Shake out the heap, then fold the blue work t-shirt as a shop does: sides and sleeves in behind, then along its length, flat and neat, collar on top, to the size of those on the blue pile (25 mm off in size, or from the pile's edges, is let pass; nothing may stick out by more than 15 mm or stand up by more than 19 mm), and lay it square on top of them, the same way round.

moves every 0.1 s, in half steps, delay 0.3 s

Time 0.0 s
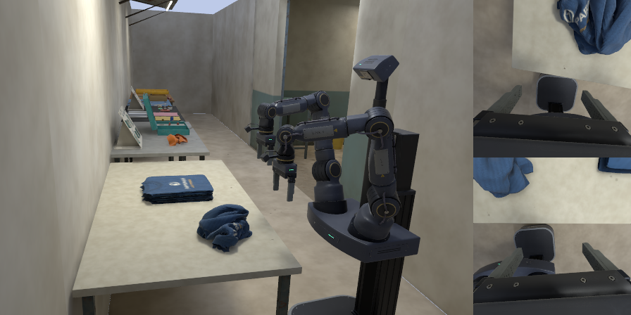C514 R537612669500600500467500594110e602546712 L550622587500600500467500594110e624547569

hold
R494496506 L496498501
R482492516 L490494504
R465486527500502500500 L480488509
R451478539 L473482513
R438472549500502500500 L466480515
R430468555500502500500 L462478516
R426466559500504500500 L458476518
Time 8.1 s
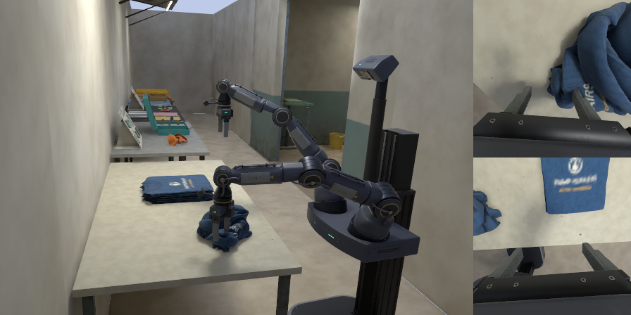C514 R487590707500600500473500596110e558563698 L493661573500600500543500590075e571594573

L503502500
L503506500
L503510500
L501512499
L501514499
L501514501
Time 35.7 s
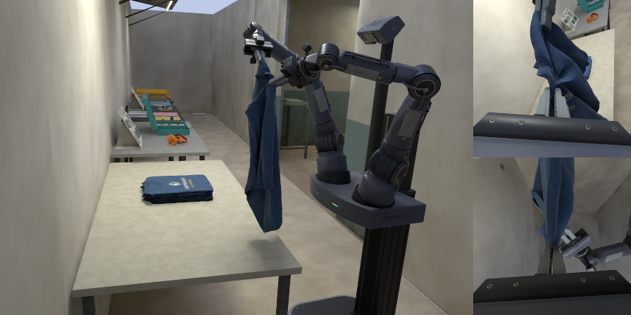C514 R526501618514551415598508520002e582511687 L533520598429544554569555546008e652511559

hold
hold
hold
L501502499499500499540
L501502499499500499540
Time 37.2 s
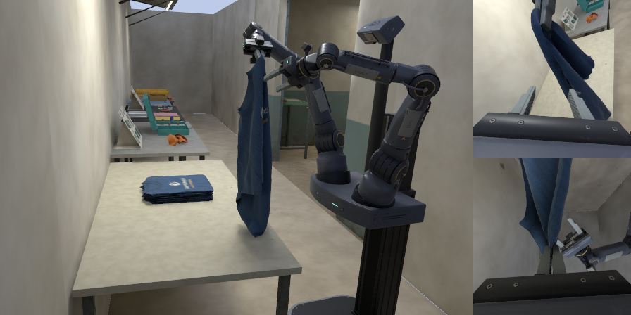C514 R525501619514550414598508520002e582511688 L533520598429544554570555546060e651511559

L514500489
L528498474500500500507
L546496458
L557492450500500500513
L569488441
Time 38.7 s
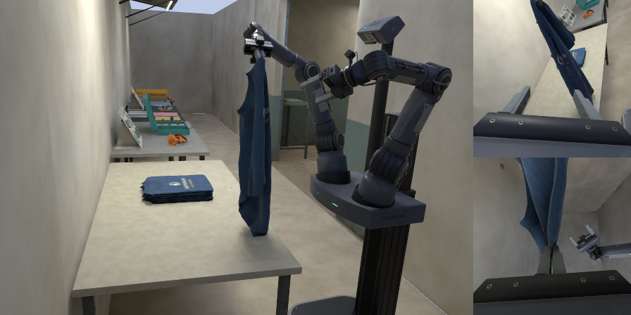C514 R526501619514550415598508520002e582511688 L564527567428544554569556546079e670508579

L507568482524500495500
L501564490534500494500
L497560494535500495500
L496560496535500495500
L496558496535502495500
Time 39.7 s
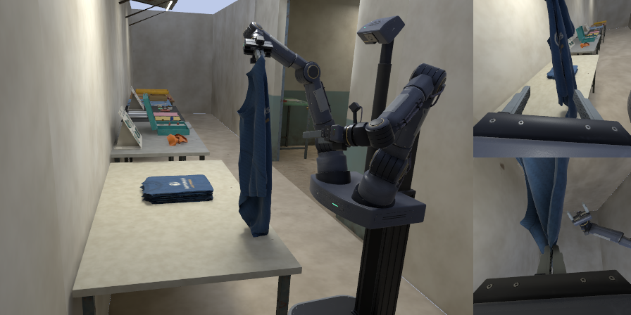C514 R526501619513550414598508520002e582511688 L566561557431521569572527564079e658510564

L497548497530500495500
L499538499523500497500e478526454
L499526499516500498500
L501512499
hold
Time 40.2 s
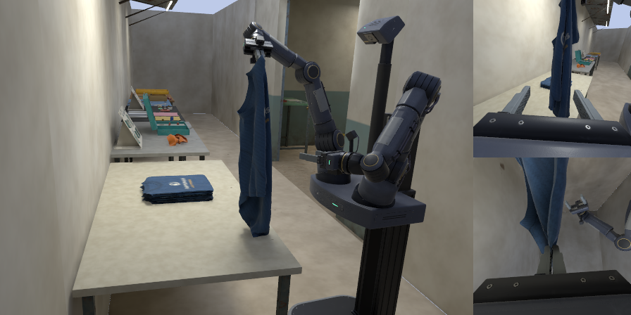C514 R526501619513550415598508520002e582511688 L565575556431503573573504569079e647516549

L501500501500500500500
hold
hold
hold
hold
hold
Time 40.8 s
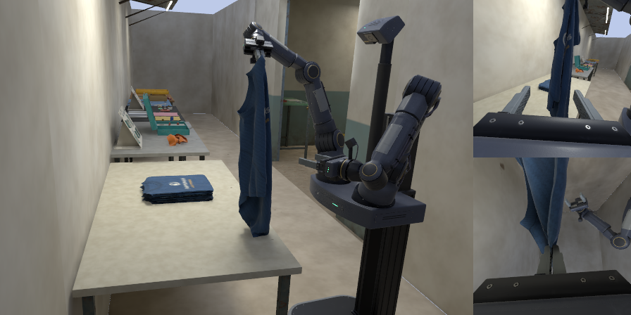C514 R526501619513550415598508520002e582511688 L564577556431499573573500569079e645519544

hold
hold
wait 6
B501504500
B502511499
B504519498
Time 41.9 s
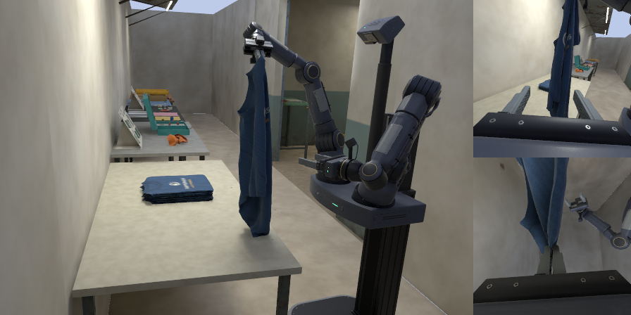C514 R526501619513550415598508520002e582511688 L564577556431500573573500569079e645518545

L503502497 B506527497
B508534497
B510541496
B511547496
B512553495
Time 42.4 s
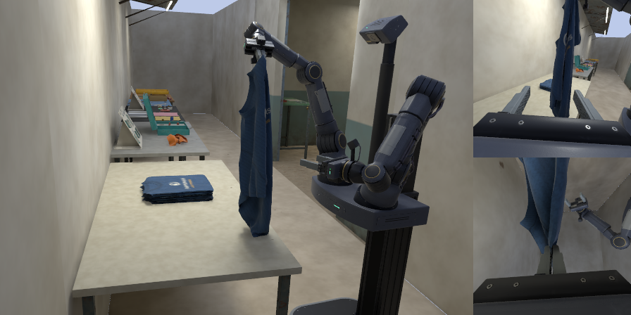C514 R526501613513550414598508520002e583511681 L565577549432500573573501568079e646518537

B513559495
B515564494
B516567494
B516569494
B517573493
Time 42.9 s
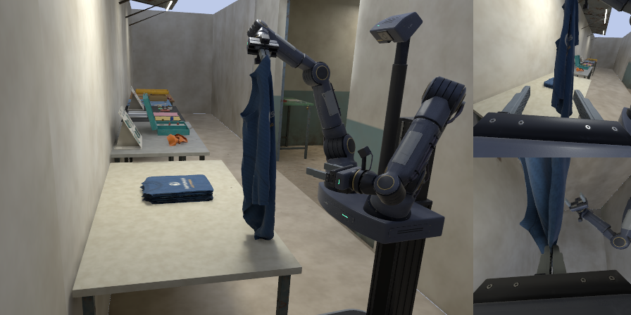C514 R529501589512550414598508518002e587511656 L566577525433500574574501567079e647519512

B517573493
B517574493
B516572493
B516570494
B516569494
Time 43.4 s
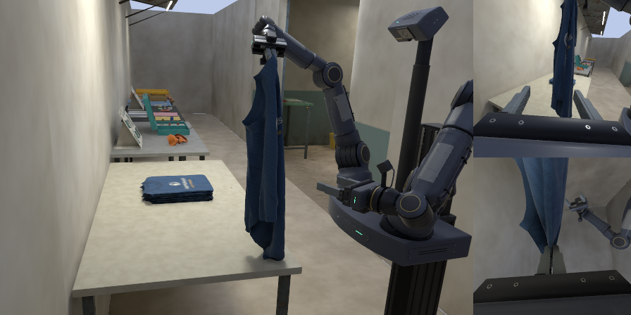C514 R531501554510550414598508516002e591511620 L567577489435500576576501565079e647519474

B515565494
B514561494
B513556495
B511549496
B510544496
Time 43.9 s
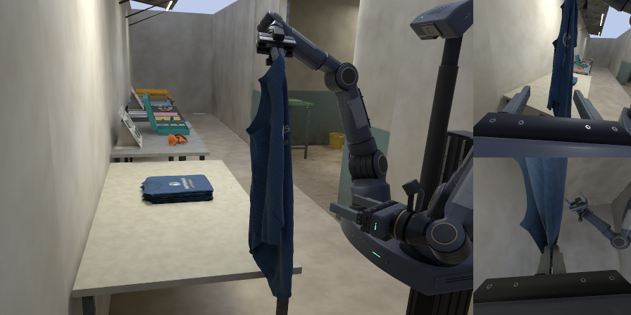C514 R533501520508550414599508514002e594511585 L567577454436500577577500564079e647519438

B509537496
B507530497
B505522498
B503514499
hold
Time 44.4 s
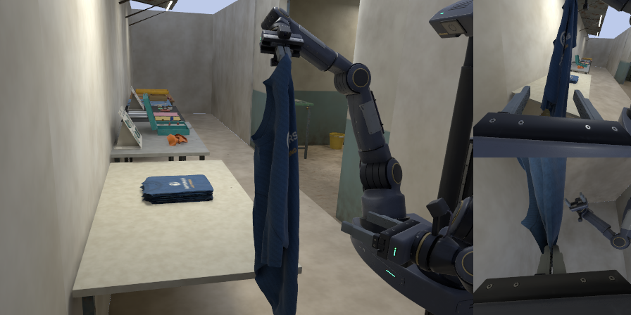C514 R534501496506550414599508512002e596511560 L567577430438499578578500562079e647519412

hold
hold
hold
hold
hold
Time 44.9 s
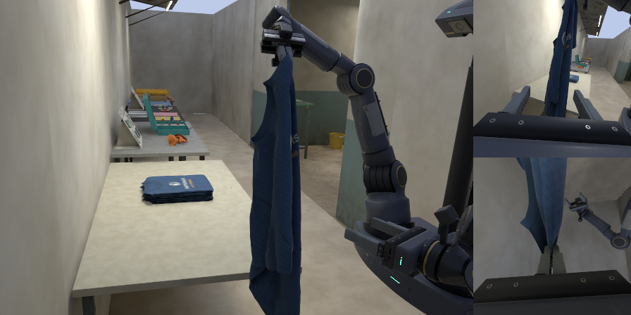C514 R534501490506550414599508512002e596511554 L567577424438500578578500562079e647519406

hold
hold
hold
hold
hold
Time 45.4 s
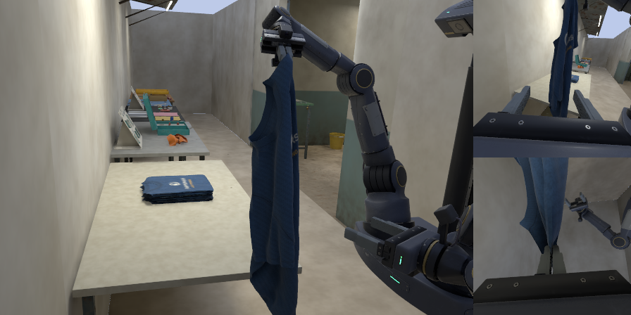C514 R534501490506550414599508512002e596511554 L567577424438500578578500562079e647519406

hold
hold
hold
hold
hold
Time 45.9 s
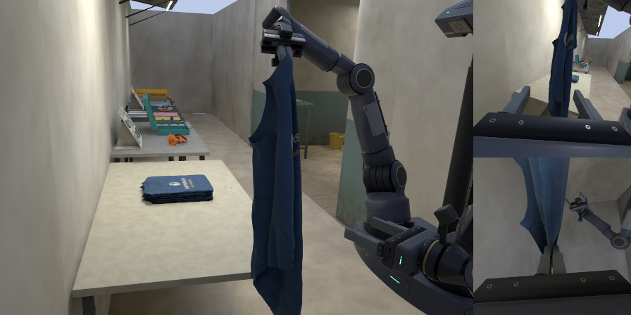C514 R534501490506550414599508512002e596511554 L567577424438500578578500562079e647519406

hold
hold
hold
hold
hold
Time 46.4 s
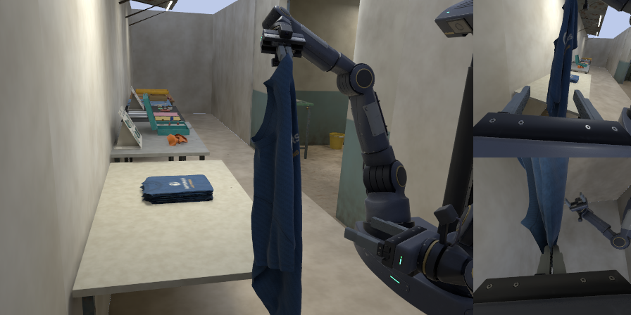C514 R534501490506550414599508512002e596511554 L567577424438500578578500562079e647519406

hold
hold
hold
hold
hold
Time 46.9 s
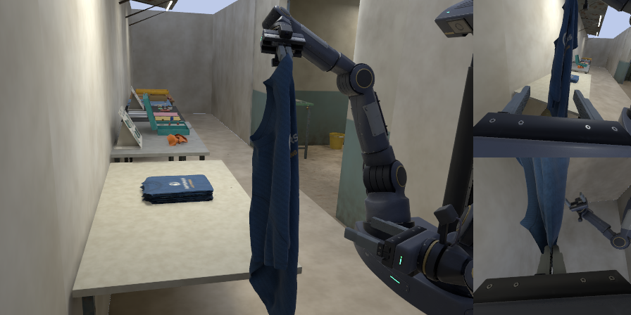C514 R534501490506550414599508512002e596511554 L567577424438500578578500562079e647519406

hold
hold
hold
hold
hold
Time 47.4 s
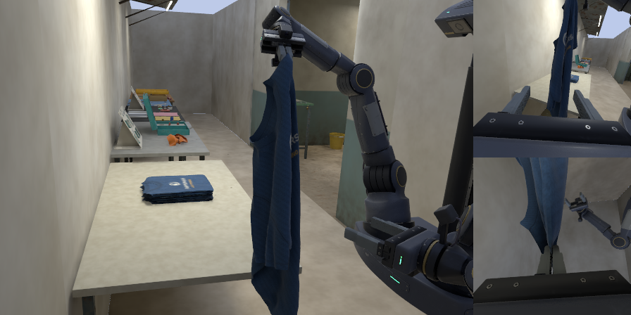C514 R534501490506550414599508512002e596511554 L567577424438500578578500562079e647519406

hold
hold
hold
R501518501504498501500 L501506501
R501538499510496504500 L501512501
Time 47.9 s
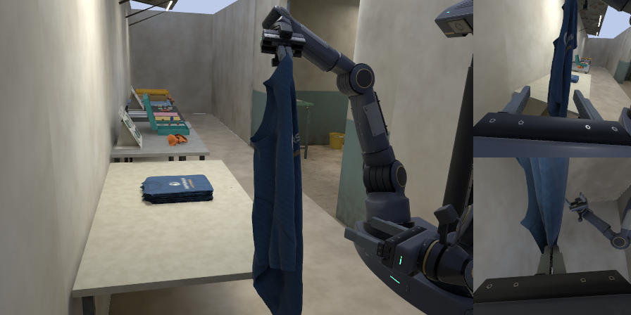C514 R534501490506550414599508512002e596511554 L567577424438500578578500562079e647519406

R500560497517494508500 L501518504
R499578496521492512500 L501522504
R499596496526490514500 L501528504
R497604494528490514500 L501530504
R497610494530490512500 L500532506500498500500
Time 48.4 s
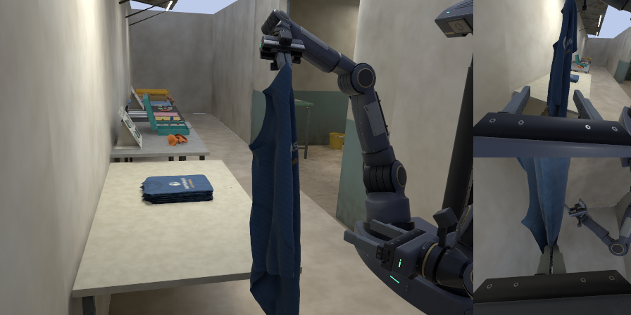C514 R534508490507556417598510515002e598511554 L567579424438500578578501562079e646519405

R496606496530490512500 L500532506
R497594497528488514500 L500532506
R499578499524484515500 L501532504
R499556499519478515500 L501532504
R500536497513472513500 L500532506
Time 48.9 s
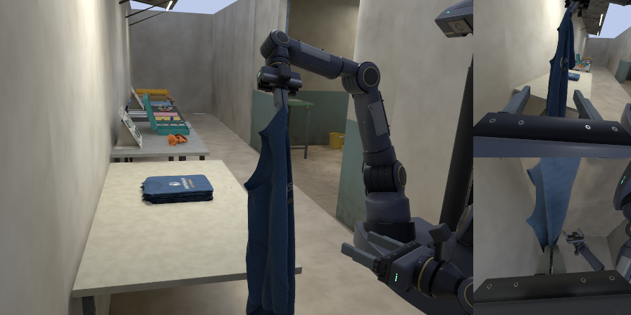C514 R532534488506575434595516526002e600510553 L567587426437499578578501563079e643523401

R500522497509468511500 L500532506500498500500
R500514497507466510500 L500530506
R501512499507466510500 L500530506
R501512496507466510500 L500532506
R500512497507466513500 L501532504
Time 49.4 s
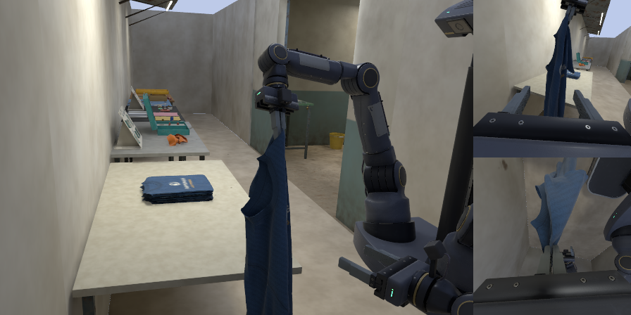C514 R532548487508585448585522548002e598510549 L566595426437499578578501563079e639527396

R500512497507468513500 L501532504
R501512499507468510500 L501530504
R501512499507468510500 L500530506500498500500
R499512499509466511500 L500532506
R499512499509466511500 L502532507
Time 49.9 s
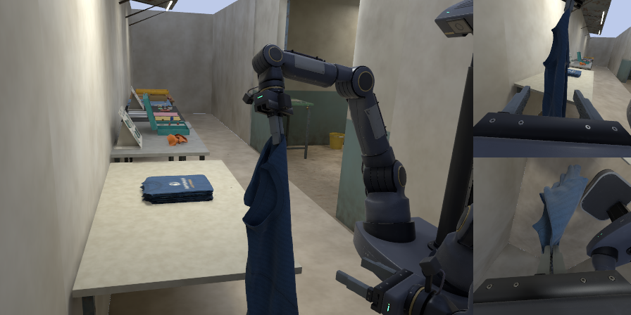C514 R531551486514589457564525573002e593513544 L566603427437499577577501563079e635533392

R499512499507466510500 L501532504
R500512497506468511500 L501532504
R499512499507468513500 L500530506
R499512499509466511500 L500530506
R499512499509466511500 L500530506499498499500
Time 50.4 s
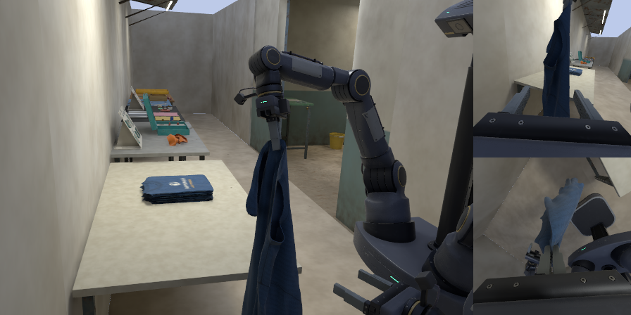C514 R530554485517593468537524590002e589515539 L566611429436499577577500564079e632539387

R499512499509468511500 L501532504
R499512499507468513500e501502482 L503532506
R499512499507468510500e501502482 L500532506
R499512499507468510500e501504484 L500532506
R499512499509466511500 L500532506500498500500
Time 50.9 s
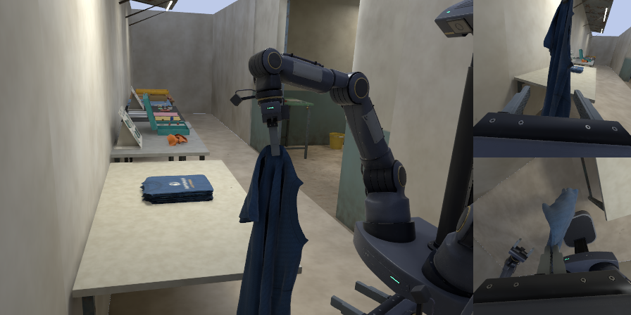C514 R530558484515597480507519598002e587517535 L565619430435500576576500565079e629546384

R499512499507466513500 L503530506
R497510497507466513500 L500530506
R496510499507468510500 L500532506
R497512497509468511500 L500532506e497534486
R497510497507470510500 L501528504e508536483
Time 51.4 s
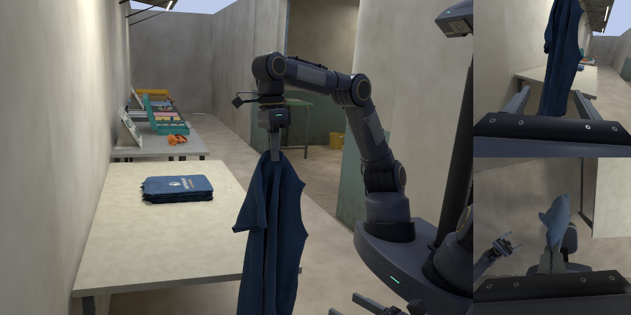C514 R529561484510599490476512596002e587518532 L565627431435499576576500565079e626553381

R499508499507472510500 L501526504e520534480
R497506500504478507500 L501520504e518528484
R500504500503484506500 L501514504e510520490
R501502501
L501502501500498500500
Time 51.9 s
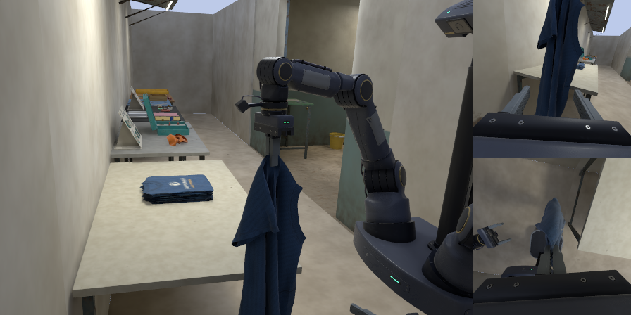C514 R527564483503600499450503587002e588518529 L565635432435500576576500565079e627562377

hold
hold
hold
R501498501500498500500
hold
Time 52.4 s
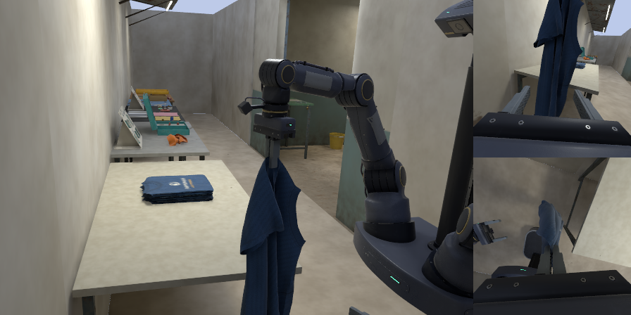C514 R527565482500600500444500583002e589517529 L565637432434499575575500566079e628564375

hold
hold
hold
hold
hold
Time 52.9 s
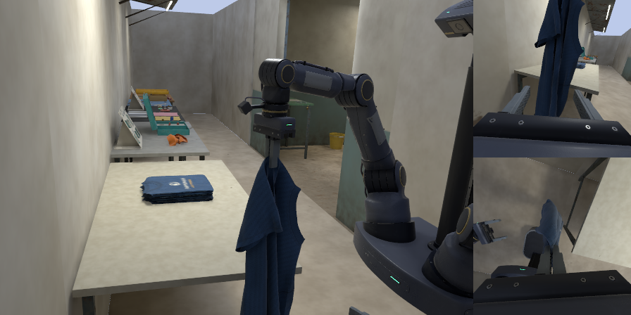C514 R527564482500600500443500582002e588518529 L565637432434499575575500566079e628564375

hold
hold
hold
hold
hold
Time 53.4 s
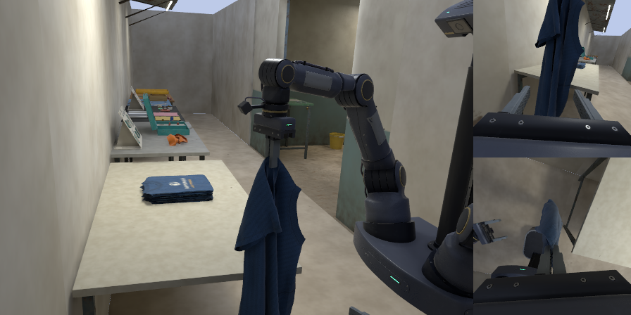C514 R527564482500600500443500582002e588518529 L565637432434499575575500566079e628564375

hold
hold
hold
hold
hold
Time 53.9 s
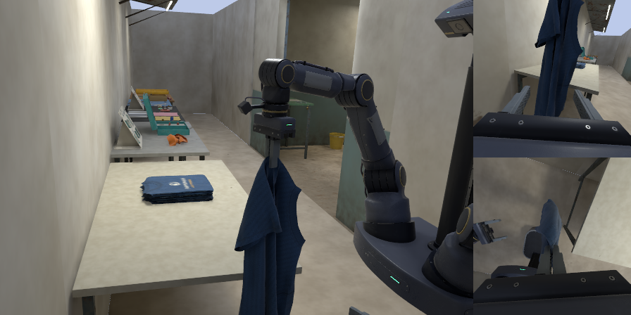C514 R527564482500600500443500582002e588518529 L565637432434499575575500566079e628564375

hold
hold
hold
hold
hold
